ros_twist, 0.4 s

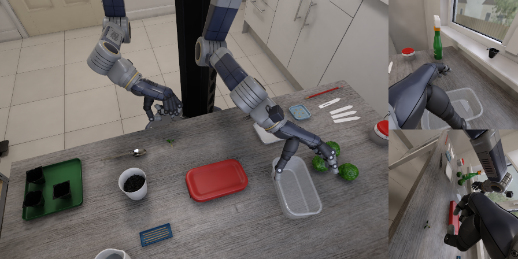R 391 150 92, 35 40 -85, -55 82 16, 13, tips 18 27 107, 18 66 108, 6 44 74, -10 40 66, -21 39 60. L 395 545 114, 53 43 -73, 54 -83 -10, 96, tips 15 20 119, 21 -114 120, 4 -114 121, -13 -115 117, -28 -112 97. Camera 756 433 649, -53 -28 -80, -46 89 -1

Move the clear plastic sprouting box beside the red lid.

right_twist: {linear: {x: 0.000, y: 0.000, z: 0.000}, angular: {x: 0.00, y: 0.00, z: 0.00}}
right_gripper: {position: 0.013}
right_thumb: {thumb_x: 0.000, thumb_y: 0.000, thumb_z: 0.000}
right_index: {index_x: 0.000, index_y: 0.000, index_z: 0.000}
right_middle: {middle_x: 0.000, middle_y: 0.000, middle_z: 0.000}
right_ring: {ring_x: 0.000, ring_y: 0.000, ring_z: 0.000}
right_little: {little_x: 0.000, little_y: 0.000, little_z: 0.000}
left_twist: {linear: {x: -0.031, y: -0.026, z: -0.014}, angular: {x: -0.04, y: 0.02, z: -0.01}}
left_gripper: {position: 0.096}
left_thumb: {thumb_x: 0.000, thumb_y: 0.000, thumb_z: 0.000}
left_index: {index_x: 0.000, index_y: 0.000, index_z: 0.000}
left_middle: {middle_x: 0.000, middle_y: 0.000, middle_z: 0.000}
left_ring: {ring_x: 0.000, ring_y: 0.000, ring_z: 0.000}
left_little: {little_x: 0.000, little_y: 0.000, little_z: 0.000}
